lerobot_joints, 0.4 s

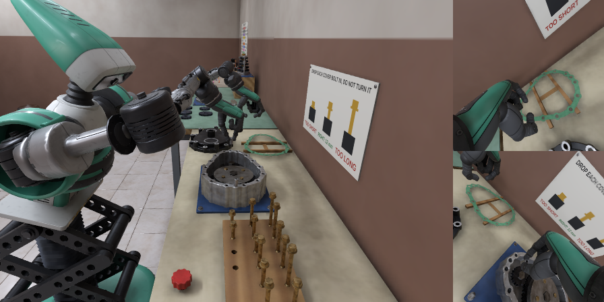R joints 127 15 -88 99 71 -83 74, 537 88 128, 4 0 -100, 98 20 4, 0, tips 15 35 125, 16 55 126, 7 45 65, -10 41 58, -22 41 52. L joints 94 63 -51 94 68 -84 24, 629 347 120, -1 1 -100, -100 0 1, 12, tips 17 -28 106, 17 -67 107, 6 -44 75, -10 -40 66, -21 -39 60. Torso joints 114. Base. Camera 485 -762 429, 4 92 -38, 100 -4 1
{"right_j1.pos": 126.7, "right_j2.pos": 15.4, "right_j3.pos": -87.8, "right_j4.pos": 99.1, "right_j5.pos": 71.1, "right_j6.pos": -83.2, "right_j7.pos": 74.2, "right_grip.pos": 0, "right_thumb_x.pos": 14.9, "right_thumb_y.pos": 35.0, "right_thumb_z.pos": 124.8, "right_index_x.pos": 16.4, "right_index_y.pos": 55.1, "right_index_z.pos": 126.1, "right_middle_x.pos": 6.7, "right_middle_y.pos": 44.9, "right_middle_z.pos": 64.6, "right_ring_x.pos": -9.6, "right_ring_y.pos": 41.5, "right_ring_z.pos": 57.6, "right_little_x.pos": -21.7, "right_little_y.pos": 41.1, "right_little_z.pos": 52.1, "left_j1.pos": 94.0, "left_j2.pos": 62.9, "left_j3.pos": -51.4, "left_j4.pos": 93.7, "left_j5.pos": 68.5, "left_j6.pos": -83.5, "left_j7.pos": 24.4, "left_grip.pos": 13, "left_thumb_x.pos": 17.1, "left_thumb_y.pos": -27.7, "left_thumb_z.pos": 106.5, "left_index_x.pos": 17.3, "left_index_y.pos": -66.7, "left_index_z.pos": 107.5, "left_middle_x.pos": 6.1, "left_middle_y.pos": -43.5, "left_middle_z.pos": 74.5, "left_ring_x.pos": -9.9, "left_ring_y.pos": -39.9, "left_ring_z.pos": 66.4, "left_little_x.pos": -21.4, "left_little_y.pos": -39.2, "left_little_z.pos": 59.9, "t1.pos": 113.8, "forward.pos": 0.0, "left.pos": 0.0, "turn_left.pos": 0.0}

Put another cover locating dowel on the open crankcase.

{"right_j1.pos": 123.6, "right_j2.pos": 12.6, "right_j3.pos": -89.5, "right_j4.pos": 97.8, "right_j5.pos": 67.7, "right_j6.pos": -79.7, "right_j7.pos": 73.8, "right_grip.pos": 0, "right_thumb_x.pos": 16.0, "right_thumb_y.pos": 44.0, "right_thumb_z.pos": 122.3, "right_index_x.pos": 18.2, "right_index_y.pos": 45.8, "right_index_z.pos": 122.7, "right_middle_x.pos": 6.7, "right_middle_y.pos": 45.0, "right_middle_z.pos": 64.6, "right_ring_x.pos": -9.7, "right_ring_y.pos": 41.6, "right_ring_z.pos": 57.5, "right_little_x.pos": -21.0, "right_little_y.pos": 40.3, "right_little_z.pos": 52.6, "left_j1.pos": 93.9, "left_j2.pos": 62.9, "left_j3.pos": -51.5, "left_j4.pos": 93.7, "left_j5.pos": 68.5, "left_j6.pos": -83.4, "left_j7.pos": 24.4, "left_grip.pos": 13, "left_thumb_x.pos": 17.0, "left_thumb_y.pos": -27.6, "left_thumb_z.pos": 105.7, "left_index_x.pos": 17.2, "left_index_y.pos": -66.4, "left_index_z.pos": 107.5, "left_middle_x.pos": 5.8, "left_middle_y.pos": -44.0, "left_middle_z.pos": 74.3, "left_ring_x.pos": -9.9, "left_ring_y.pos": -39.9, "left_ring_z.pos": 66.4, "left_little_x.pos": -21.2, "left_little_y.pos": -39.2, "left_little_z.pos": 60.0, "t1.pos": 114.7, "forward.pos": -0.2, "left.pos": 0.0, "turn_left.pos": 0.0}
